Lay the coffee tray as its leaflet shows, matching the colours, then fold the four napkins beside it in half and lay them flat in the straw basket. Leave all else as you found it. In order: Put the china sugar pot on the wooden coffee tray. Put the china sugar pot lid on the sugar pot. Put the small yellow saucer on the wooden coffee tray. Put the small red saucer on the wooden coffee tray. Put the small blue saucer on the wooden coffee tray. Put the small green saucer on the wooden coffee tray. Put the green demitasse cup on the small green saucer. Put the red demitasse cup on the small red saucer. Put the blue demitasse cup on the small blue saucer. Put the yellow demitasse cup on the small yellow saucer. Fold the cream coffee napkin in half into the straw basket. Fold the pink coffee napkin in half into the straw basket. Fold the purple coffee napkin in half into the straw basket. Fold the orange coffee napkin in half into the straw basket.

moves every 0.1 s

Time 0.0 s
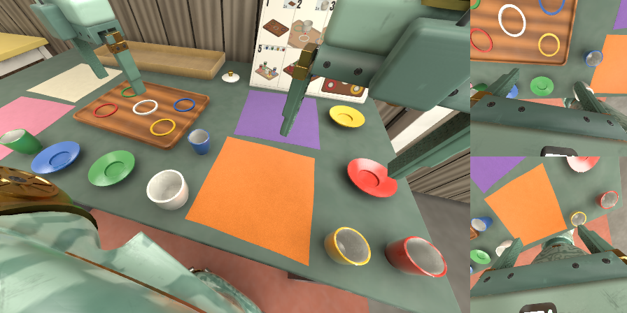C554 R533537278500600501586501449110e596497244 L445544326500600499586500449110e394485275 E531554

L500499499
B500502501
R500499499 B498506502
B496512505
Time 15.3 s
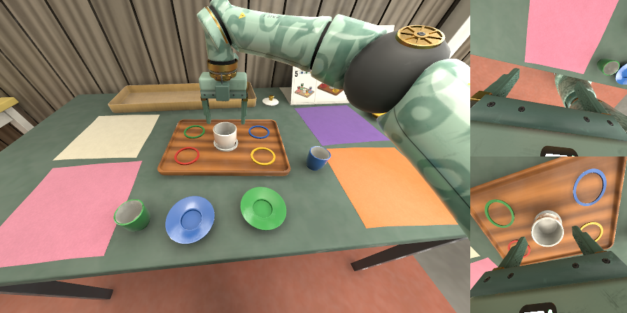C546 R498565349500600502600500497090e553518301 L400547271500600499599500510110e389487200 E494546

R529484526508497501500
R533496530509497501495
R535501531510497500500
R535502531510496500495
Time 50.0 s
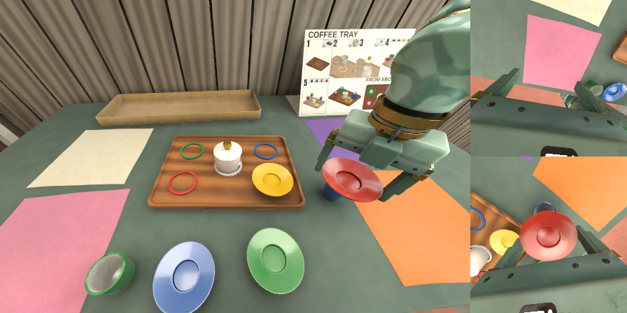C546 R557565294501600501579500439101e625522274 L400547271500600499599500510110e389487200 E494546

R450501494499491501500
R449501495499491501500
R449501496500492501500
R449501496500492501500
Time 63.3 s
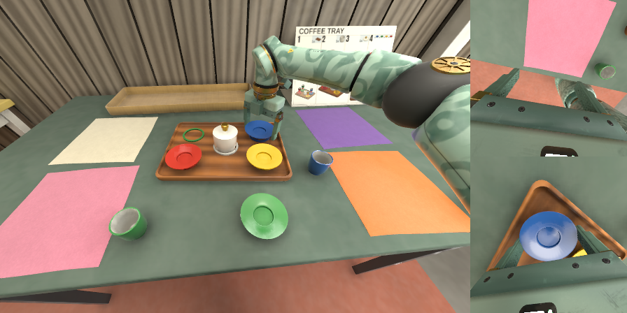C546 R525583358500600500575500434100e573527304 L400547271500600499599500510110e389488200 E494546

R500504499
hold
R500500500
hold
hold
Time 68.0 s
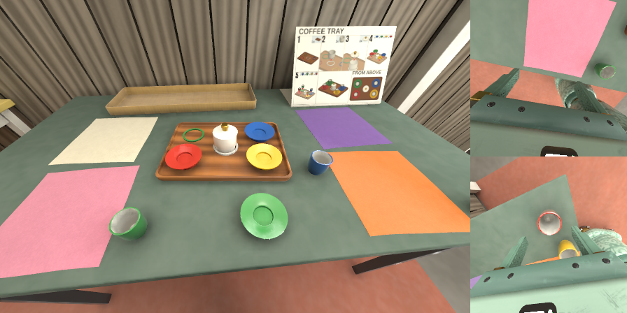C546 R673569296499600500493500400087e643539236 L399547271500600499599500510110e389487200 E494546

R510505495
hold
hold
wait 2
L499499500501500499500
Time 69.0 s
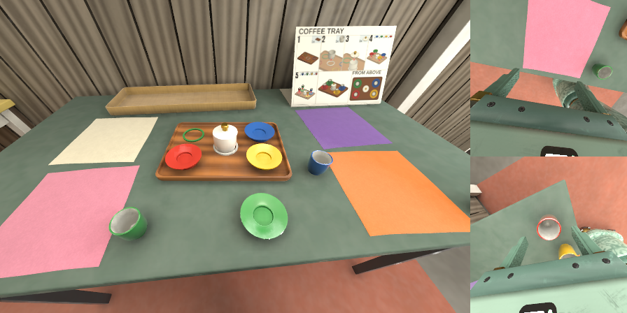C546 R675570296500600500492500400087e643539235 L399547271503600503599496510110e385492197 E494546

L495499503507500494500e485525491
L495498506509500494500e483530493
L496498508510501493500e482533495
L498498510510503492500e481537499
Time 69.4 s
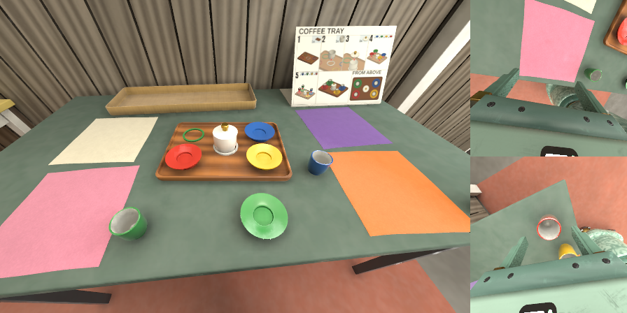C546 R675570296500600500492500400087e643539235 L396546273513598515599486509110e378505194 E494546

L501498513510504492500e481540505
L504497517511505492500e482542512
L508495520512507493500e484542519
L513492524512509494500e486540528
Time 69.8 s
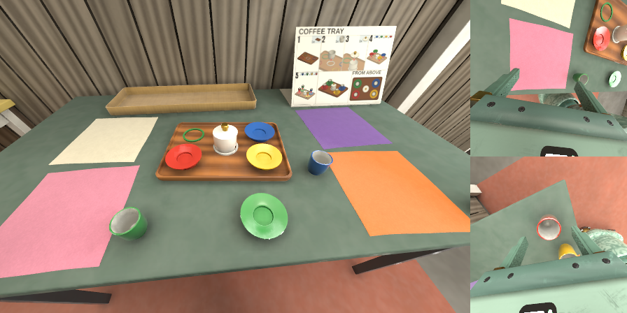C546 R675570296500600500492500400087e643539235 L397545280527592530596473498110e370523199 E494546

L519489528512510494500e488537537
L526486531511511495500
L535483533510513496500e497525556
L545484534508514496500e503516559
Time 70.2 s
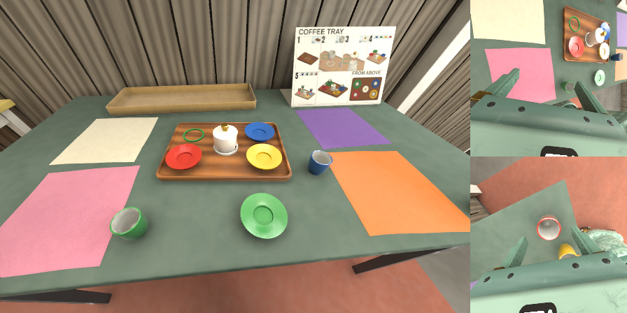C546 R675570296500600500492500400087e643539235 L409540295541582539591467474110e367538220 E494546

L555486531504514496500e510507563
L563492526499514496500e517502565
L571497520495514497500e523496563
L575502514492513499500e529491560
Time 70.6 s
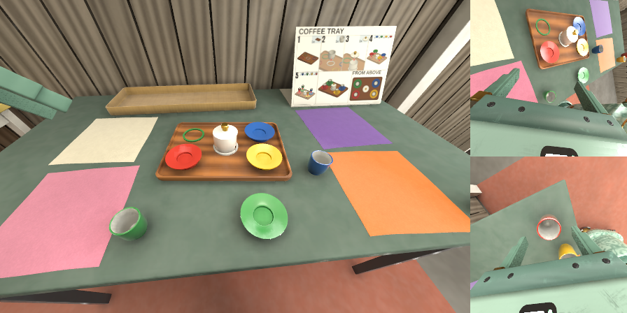C546 R675570296500600500492500400087e643539235 L433536306552580531582463457110e374539248 E494546

L576505507491512501500
L576506499491511503500
L574508493492510506500
L569510488493509509500
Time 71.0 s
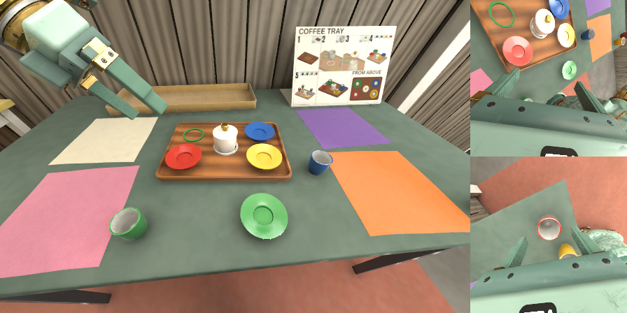C546 R675570296500600500492500400087e643539235 L470539308550586508575461447110e392532272 E494546

L563512483494508510500
L557514480495507511500
L551516479497506512500
L544517479498505513500
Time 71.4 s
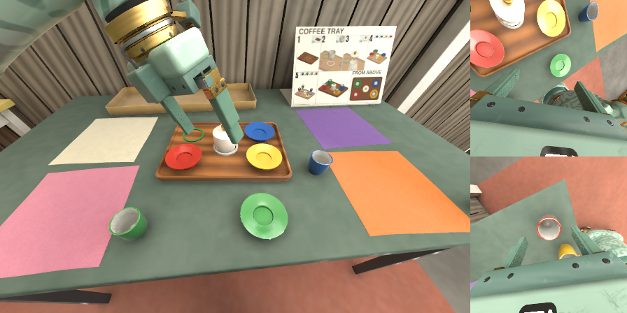C546 R675570296500600500492500400087e643539235 L493544302536593497575469442110e414522285 E494546

L537518479499503513500
L531518480501502512500
L526517482502502511500e536485503
L521516484502502510500e532485500
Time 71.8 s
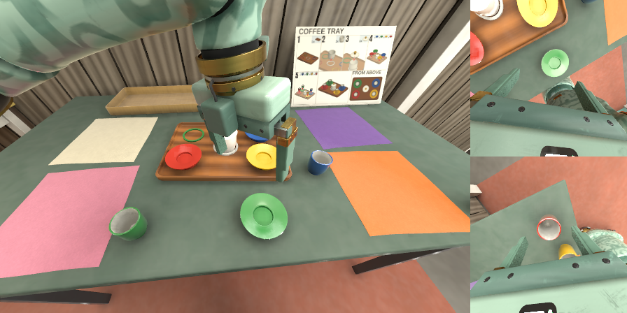C546 R675570296500600500492500400087e643539235 L510552293514599497577487438110e433514288 E494546

L516514486502501508500
L512511489502501507500
L508509492501501506500
L505506494501500504500
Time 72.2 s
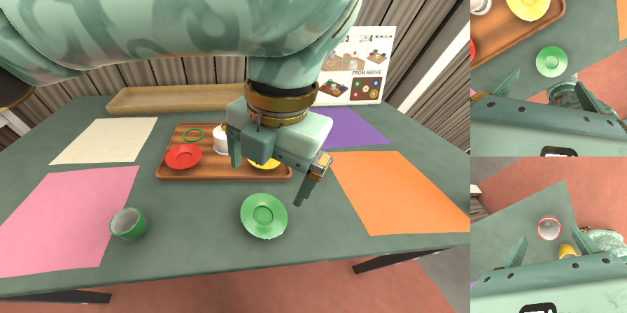C546 R675570296500600500492500400087e643539235 L516558288502600499577498436110e444510287 E494546

L503503496
hold
hold
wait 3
L500499499
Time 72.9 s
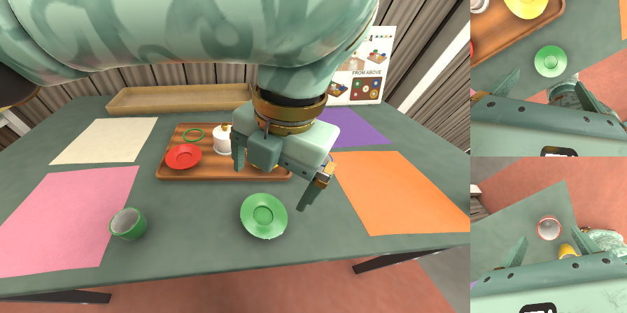C546 R675570296500600500492500400087e643539235 L517559287500600500577500437110e445510287 E494546

hold
hold
R500501499 L500505499
R500503499500501500500 L501512499
R500506499500502500500 L502518499
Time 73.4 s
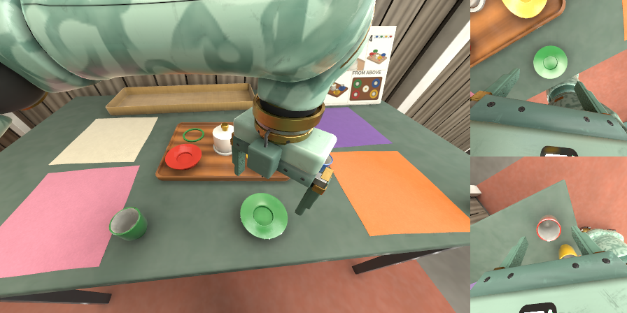C546 R675571296500600500491500400087e643539235 L517563287500600500577500437110e445511288 E494546

R500507499500503500495 L502521499
R500508499500503500500 L502524499
R500508499500502500495 L502526499
R500509499501502500500 L502525499
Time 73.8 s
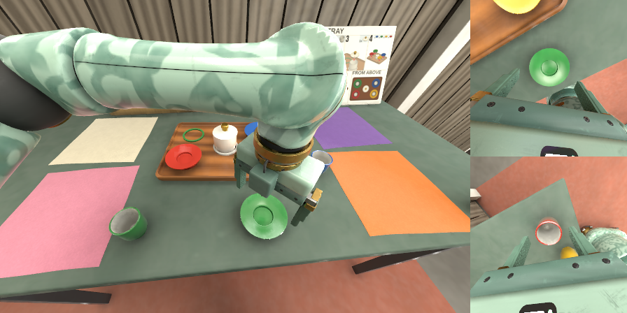C546 R675575296500600500487500401077e643540234 L518574287500600500577500437110e446518290 E494546

R500511499501502500500 L502524499501501500500
R501513499 L501523499
R500514499e500498496 L500521499500500500500e501518504
R500512499 L500518499e500517503
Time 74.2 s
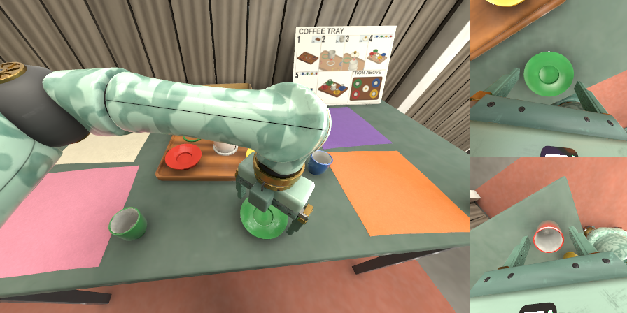C546 R675581295500600500486500401077e643540232 L518584286499600500577500436110e447525292 E494546

R500510499500500500500 L500514499
R499507499 L500511499
R500506499 L499510500
R500503500
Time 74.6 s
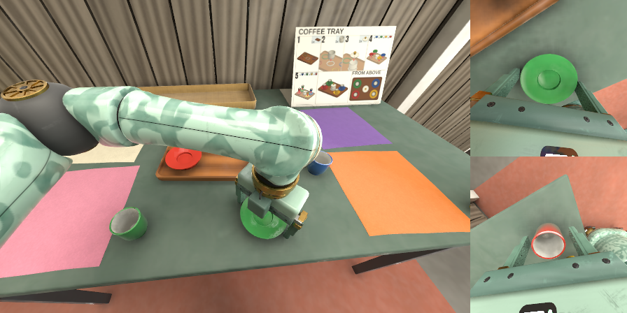C546 R675584296500600500486500401077e643541231 L518589287499600500577501436110e447530293 E494546

hold
hold
hold
R500500499500500500495 L500500500500500500495
hold
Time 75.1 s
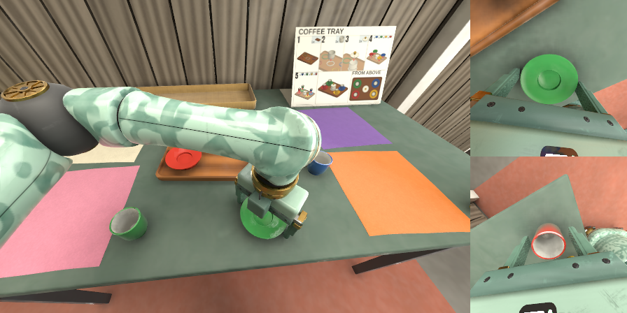C546 R675585296500600500486500401076e643541231 L518589287500600500577501436110e447530293 E494546

R500499499500500500495 L500500499500500500495
hold
R500499500500500500495 L500499499500500500495
hold
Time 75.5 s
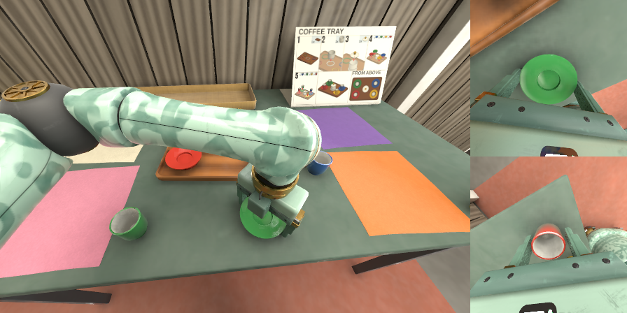C546 R675585296500600500485500401062e643541231 L518589287499600500577501436102e447530293 E494546

R499499500500500500495
hold
R500499499500500500495
hold
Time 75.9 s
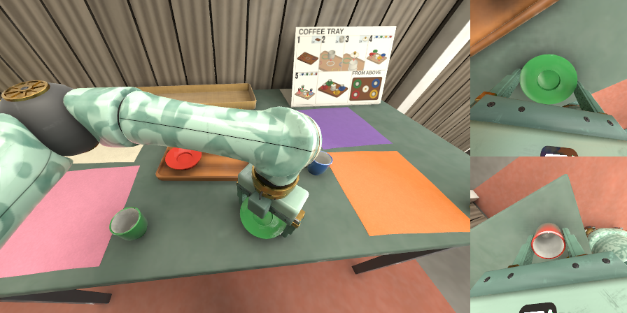C546 R675584296500600500486500401053e643541231 L518589287499600500577501436102e447530293 E494546

R500500499500500500495
hold
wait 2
L500488500
L498476500
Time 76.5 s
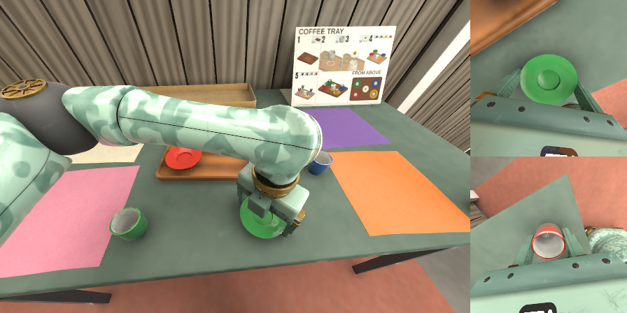C546 R675584296500600500486500401053e643541231 L519587287500600500577500436102e447529292 E494546

L492468503
L484466508
L472474514e473487496
L462484519e464496496
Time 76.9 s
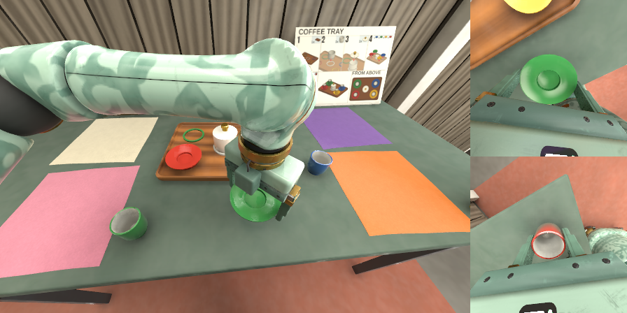C546 R675585296500600500486500401053e643541231 L513575289500600500577500436102e439520291 E494546

L458492521e460502495
L456496522e462506494
L456498523501500501500
L457498525
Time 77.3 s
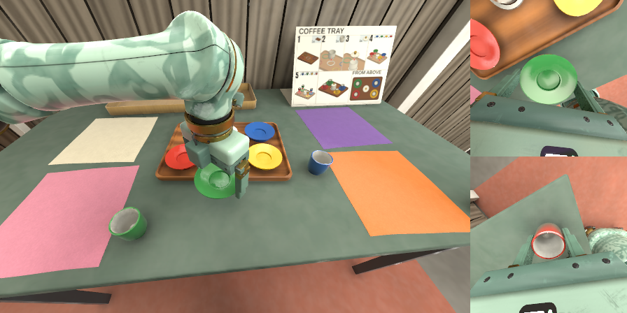C546 R675584295500600500486500401053e643541231 L493571300500600500577500436102e422522287 E494546

L459498527
L462499531
L468499536
L474499540
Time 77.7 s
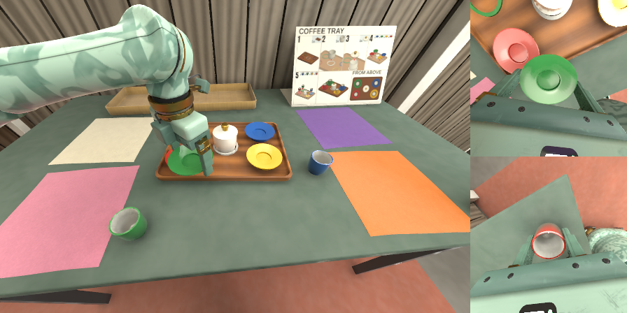C546 R675584295500600500486500401053e643541231 L478571311500600500577500436102e411525284 E494546

L481499544e506510505
L488500547501499501500e516510509
L495501548e525508512
L500501547
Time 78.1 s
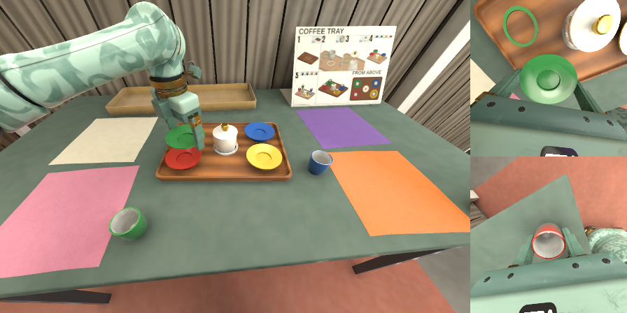C546 R675584295500600500486500401053e643541231 L470571334500600499577500436102e417529287 E494546

L500502545
L499504541501500500500
L497507534
L495509527
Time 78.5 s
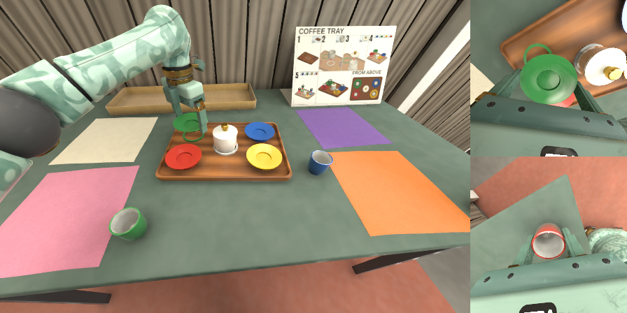C546 R675584295500600500486500401053e643541231 L469572351500600499577499436102e432531292 E494546

L494510520501500501500
L494509514
L497505507
L499502502
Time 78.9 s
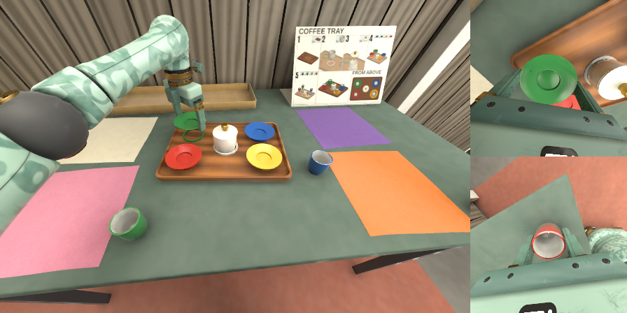C546 R675584295500600500486500401053e643541231 L467576358500600500577500436102e439533293 E494546

hold
hold
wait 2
L500502499
L500506499
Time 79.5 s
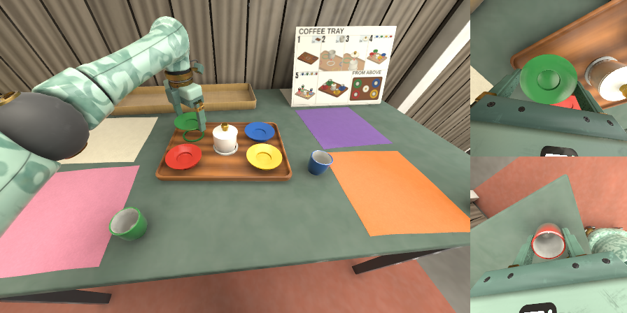C546 R675584295500600500486500401053e643541231 L467577358499600500577501436102e439534293 E494546

L499509499
L499511498
L499511498
L499510499
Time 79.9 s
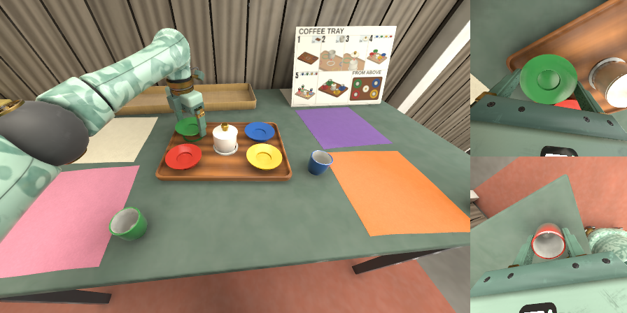C546 R675584295500600500486500401053e643541231 L466581358499600500577501436102e437537293 E494546

L500509499
L500507499
L500506500
L500505500
